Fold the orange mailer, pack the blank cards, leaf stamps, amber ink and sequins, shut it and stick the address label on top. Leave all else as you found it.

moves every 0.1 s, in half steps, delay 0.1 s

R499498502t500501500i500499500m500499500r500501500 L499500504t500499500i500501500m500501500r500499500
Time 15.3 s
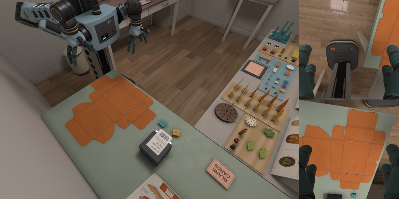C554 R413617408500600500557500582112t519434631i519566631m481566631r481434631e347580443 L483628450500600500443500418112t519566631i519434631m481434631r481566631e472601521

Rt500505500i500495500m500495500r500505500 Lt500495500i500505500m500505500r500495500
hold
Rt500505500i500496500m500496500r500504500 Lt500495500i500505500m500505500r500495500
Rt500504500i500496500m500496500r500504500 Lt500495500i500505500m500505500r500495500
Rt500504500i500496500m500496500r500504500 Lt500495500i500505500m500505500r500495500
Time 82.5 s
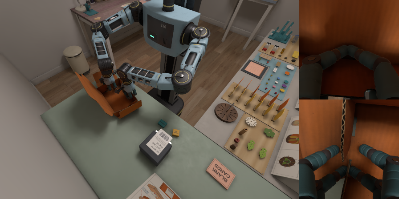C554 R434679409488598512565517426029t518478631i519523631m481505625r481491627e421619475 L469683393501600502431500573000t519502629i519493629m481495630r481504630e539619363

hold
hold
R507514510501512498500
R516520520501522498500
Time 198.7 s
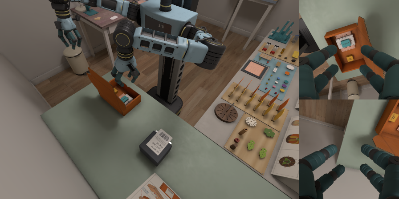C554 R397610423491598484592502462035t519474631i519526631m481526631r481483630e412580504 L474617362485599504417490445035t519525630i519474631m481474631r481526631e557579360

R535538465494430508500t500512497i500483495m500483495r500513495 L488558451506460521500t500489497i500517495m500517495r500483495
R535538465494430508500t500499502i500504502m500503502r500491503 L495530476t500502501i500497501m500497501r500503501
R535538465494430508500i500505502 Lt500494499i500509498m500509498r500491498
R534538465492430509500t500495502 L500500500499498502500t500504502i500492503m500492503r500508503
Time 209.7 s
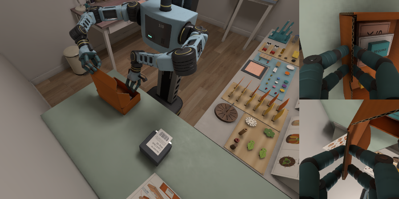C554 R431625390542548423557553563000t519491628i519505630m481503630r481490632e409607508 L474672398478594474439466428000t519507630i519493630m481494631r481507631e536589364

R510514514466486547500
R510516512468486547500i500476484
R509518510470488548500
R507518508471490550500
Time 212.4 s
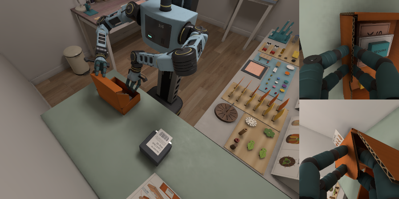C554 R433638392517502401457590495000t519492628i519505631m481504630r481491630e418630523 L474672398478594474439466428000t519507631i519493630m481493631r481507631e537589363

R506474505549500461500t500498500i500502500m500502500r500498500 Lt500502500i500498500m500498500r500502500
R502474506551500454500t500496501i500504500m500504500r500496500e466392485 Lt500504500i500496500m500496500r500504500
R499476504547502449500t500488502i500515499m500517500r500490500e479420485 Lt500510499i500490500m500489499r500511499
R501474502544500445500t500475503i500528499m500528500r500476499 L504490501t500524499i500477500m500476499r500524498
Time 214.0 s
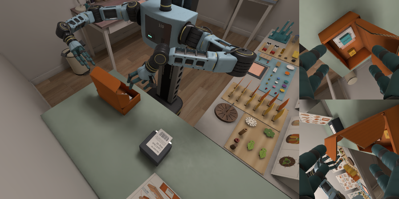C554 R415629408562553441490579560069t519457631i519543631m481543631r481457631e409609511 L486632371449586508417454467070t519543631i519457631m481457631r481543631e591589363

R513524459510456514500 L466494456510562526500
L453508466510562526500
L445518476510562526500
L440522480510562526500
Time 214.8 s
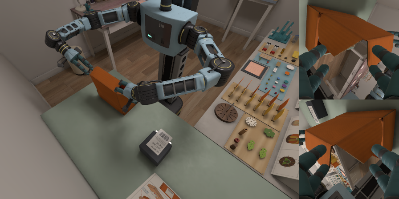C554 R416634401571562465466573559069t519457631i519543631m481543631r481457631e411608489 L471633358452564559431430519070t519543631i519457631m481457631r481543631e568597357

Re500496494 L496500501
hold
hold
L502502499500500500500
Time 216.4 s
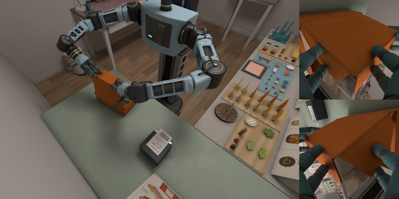C554 R428641397564564457458576550076t519452630i519544631m481546631r481456631e410611495 L463641369447564555444425534075t519543631i519452630m481456631r481545630e567600356

R538530539458496535500i500488500 L529528542461502537500i500508501
R540532536461496537500t499508501i500487500m500489500r500506500 L528530540459502537500i500509501
R540536538465496535500i500489500m500491500r500503500 L531532541460502533500i500509501r500495500
R538534539483500536500m500493500r500504500 L531530543464500513500i500509501
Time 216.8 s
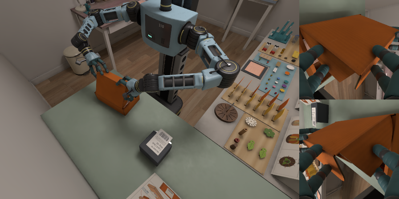C554 R433645403550563440442576531077t520451630i519544631m481543631r481462631e410613512 L468645374433564538459426552075t520544631i519453630m481457631r481546631e581601358

R534530538506504534500 L534528544470498490500i500507501m500503500r500496500
R530526537526510532500e497472503 L530524539473492471500t497490501i500511501m500510500r500490501e489466499
R522520533534514530500t500509501i500496500m500502500r500499500 L527516528474488460500i500508500r500491500e467456493
R513512521527512521500t501507501i500498501m500504501r500497501 L516488491485480450500t497489501i500506500m500509500
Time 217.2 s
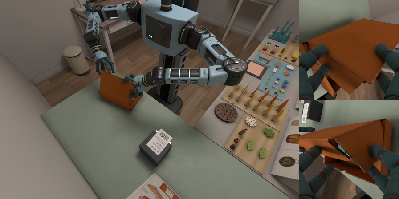C554 R438649410535569437427563529072t518452630i519539630m481536631r481465631e411611521 L474649380431569523457436564072t521548630i519460631m481459631r481544631e587598360

R505504511i500500501m500505500r500496500 L498460457496474445500t498490500i500505499m500508499r500493499
Rt501502500i500502500m500502500r500496500 L457464440497478453500t499491499i500505499m500508499r500491499
Rt500499500i500506500m500504500r500494500 L418492441491488463500t499492499i500506499m500508499r500489499
Ri500505500 L389520447485498471500
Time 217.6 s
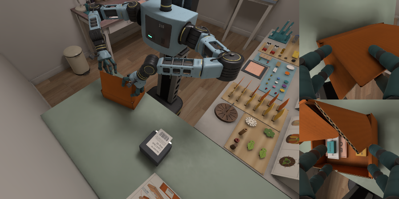C554 R439651413525579444424552539064t519458631i519538631m481540631r481462631e410608519 L474645375452587512433455559053t519536631i519467631m481467631r481540631e576590358

Rr500496500 L375534451483500476500t500497500r500493500
L372540454481500478500m500504500
L375544457484500480500t500499501i500500501
L390552474487500479500i500499501m500502501r500499501
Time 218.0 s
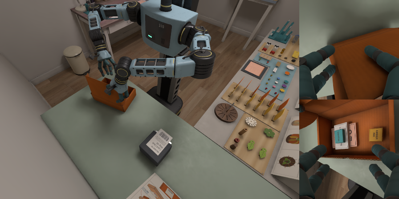C554 R439651413525579444424552540069t519457631i519543631m481543631r481458631e410608518 L454650366468595505426472561044t519531630i519471630m481470630r481533630e548588360

L407562494494502479500t500500501
L430576516500502479500t500501500i500498500m500501500
L444594531504502478500
L495504497500500500500
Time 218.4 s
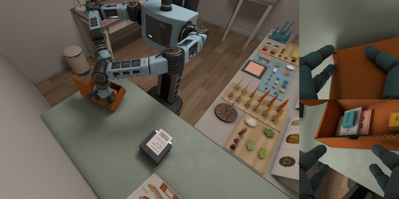C554 R440650413524579444424551539070t519457631i519543631m481543631r481457631e410608518 L437655363480598502424483563045t519531631i519470631m481469631r481533631e523594371

L494504487498498501500t500507500i500495500m500494500r500503500 B500500500
L498502492499500502500t500499500i500501500m500502500r500499500
Lt500510500i500491500m500489500r500508500
hold
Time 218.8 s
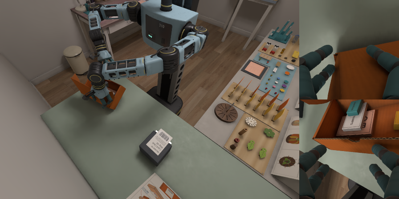C554 R439651413525579444424552540069t519457631i519542631m481543631r481457631e410608518 L436656362482598504424484563052t519534631i519467631m481468631r481534631e521595372

hold
L502502501
L502502499
Ri500501500 L503500497
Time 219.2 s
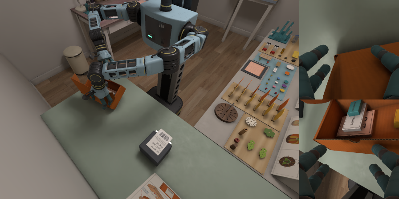C554 R439651413525579444424552539069t519457631i519543631m481543631r481457631e410608518 L436655363481598503424484563066t519541631i519460631m481459631r481539631e522594372

hold
L504500499
hold
R500486508t500511500i500490500m500490500r500510500
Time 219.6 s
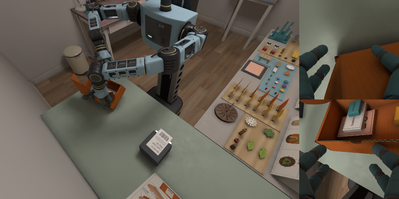C554 R439651413525579444424552540070t519457631i519544631m481543631r481457631e410608518 L436655362482598503424484563066t519542631i519459631m481459631r481540631e522594372

R497460524500502500500t500512500i500488500m500489500r500512500 L502502499i500499500
R493444533506510498500t500512500i500488500m500489500r500512500
R491454526515528496500t500512500i500488500m500488500r500512500 Lr500502500
R486472510525546493500t500505500i500489500m500489500r500505500
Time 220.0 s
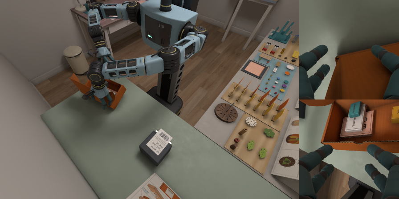C554 R438646416524579444425552541050t519468631i519534631m481534631r481467631e411606522 L436655362482598503424484563067t519542631i519459631m481459631r481540631e522594372

R485486498529556492500t500505500i500495500m500494500r500506500
R481490493529558492500t500501500r500502500
R481490493529558492500t500506499i500493498m500493498r500509498
R479490494531558493500t500502500i500497500m500498500r500503500
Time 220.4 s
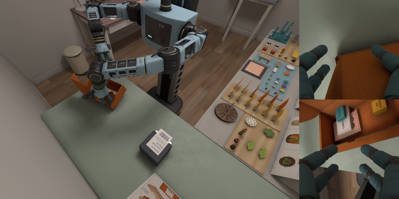C554 R435642417512587452444546569034t519475631i519526631m481525632r481474631e410604517 L436655362482598503424484563067t519542631i519459631m481459631r481540631e522594372

R479490494531558493500t500505499i500491498m500491498r500508498e493480440
R479492494531558493500t500499500i500501500m500501500r500499500e495480441
R479492494529558492500e500478442 Le500500500
R481494491529558492500i500503501r500497501
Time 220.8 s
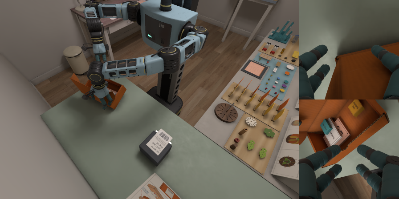C554 R431641416502594466475533591024t519479631i519520630m481520630r481480630e409601507 L436655362482598503424484563067t519542631i519459631m481459631r481540631e522593372

R483498491529558492500
R485504486529556493500
R487512483531556493500
R489518482531558493500
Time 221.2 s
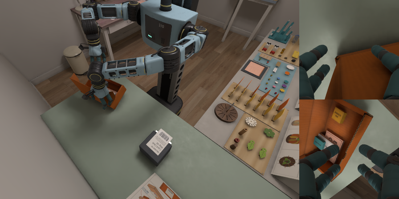C554 R427640415499599484511516598029t519477631i519523631m481523631r481477631e409598497 L436655362482598503424484563067t519542631i519459631m481459631r481540631e522593372

R491522482529558492500
R494520485523548493500
R497512490513530496500
hold
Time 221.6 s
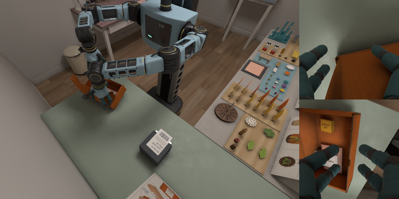C554 R425644412502600502544497590029t519477631i519523631m481523631r481477631e411598486 L436655362482598503424484563067t519542631i519459631m481459631r481540631e522593372

hold
hold
hold
R504522507495498504500t500504500i500495500m500496500r500505500
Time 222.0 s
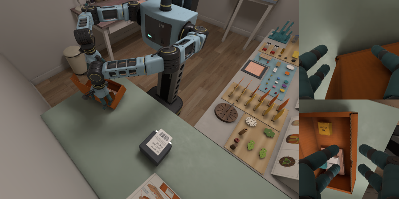C554 R425644412503600504549495587029t519477631i519523631m481523631r481477631e412598485 L436655362482598503424484563067t519542631i519459631m481459631r481540631e522593372

R506544515491498505500
R509558518487498506500t500504500i500495500m500496500r500505500
R509558516489500505500t500504500i500495500m500496500r500505500
R507552510493500504500t500504500i500495500m500496500r500505500
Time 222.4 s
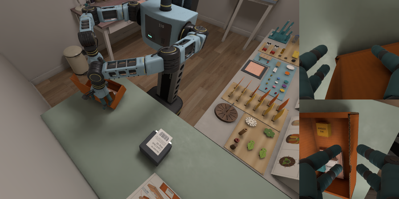C554 R426651413500600500548500588022t519481631i519519631m481519631r481481631e411601488 L436655362482598503424484563067t519542631i519459631m481459631r481540631e522593372

R504546505t500504500i500495500m500496500r500505500
R501528502t500504500i500495500m500496500r500505500
R500514500t500504500i500495500m500496500r500505500
Rt500504500i500495500m500496500r500505500
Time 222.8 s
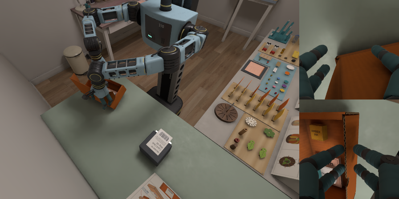C554 R426659415499600497548503588011t519486631i519513631m481515631r481486631e410604491 L436655362482598503424484563067t519542631i519459631m481459631r481540631e522593372

Rt500504500i500495500m500496500r500505500
Rt500504500i500495500m500496500r500505500
Rt500504500i500495500m500496500r500501500
Rt500501500i500498499m500499500r500503499
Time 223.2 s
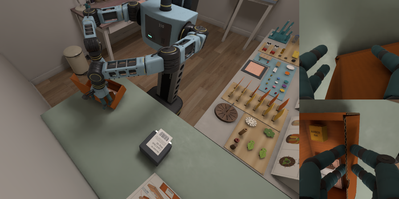C554 R426659415499600497548504587002t519490631i519509631m481511631r481491632e410604491 L436655362482598503424484563067t519542631i519459631m481459631r481540631e522593372

Rt500506497i500488494m500492496r500512494
Rt500512494i500479488m500483491r500521489
Rt500516491i500474484m500478487r500526484
R502498501m500480489r500525485
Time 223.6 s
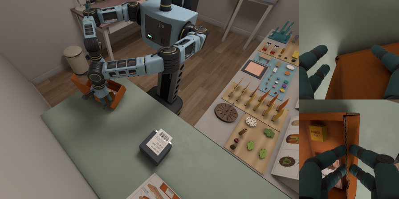C554 R426659414499600497548503587000t519492630i519507631m481507629r481492631e410604491 L436655362482598503424484563067t519542631i519459631m481459631r481540631e522593372

Ri500476486m500482490
hold
R502500501498500501500
R504506507491500505500 L506500507493500504500
R510516514484500509500 L511496516486500508500
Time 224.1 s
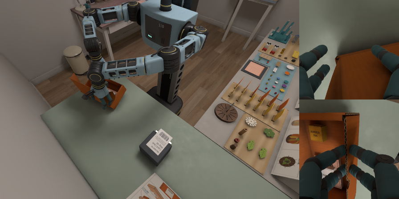C554 R426659415499600497548503587000t519492630i519506630m481506629r481493631e410604491 L436655362482598503424484563067t519542631i519459631m481459631r481540631e522593372

R516528520477500513500 L520494525475500516500
R524538524472500517500 L526494532470502519500
R531542522470502519500 L532496532468504520500
R541542517470506517500 L537498527472506519500
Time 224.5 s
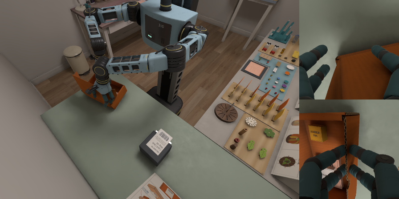C554 R428664417492598485548517586000t519492630i519506630m481506629r481493631e409606498 L438653366475596491425487565067t519542631i519459631m481459631r481541631e528588368

R550534506475508514500 L540502515477510515500
R557526496480512510500e504518484 L542504502482512511500
R567514487490514507500e505512453 L542504488490516507500
R573506479495516504500 L543502477495518504500
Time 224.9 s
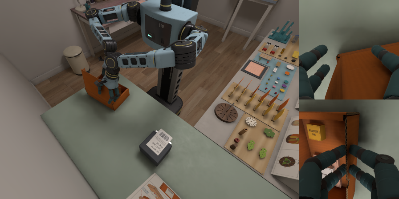C554 R435670419481594470550535579000t519493630i519506630m481506629r481492631e409610502 L444653369465591478430490570067t519542631i519459631m481459631r481542631e536583365

R578502475498518501500m500484492 L545502468499518502500
R578500473500518500500 L545502468501518502500
R568500476500516500500 L540500472501518502500
R555500480500512500500 L533500476501514502500
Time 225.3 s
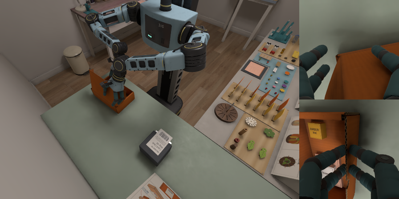C554 R448671415477593470558538572000t519493630i519506630m481506629r481492631e412613489 L451653365462590480438491578067t519542631i519459631m481459631r481542631e545583362

R538502487500508500500 L522500483501510502500
R525500493 L514500490
R513500496500502500500 L507500496500504500500
L503502497
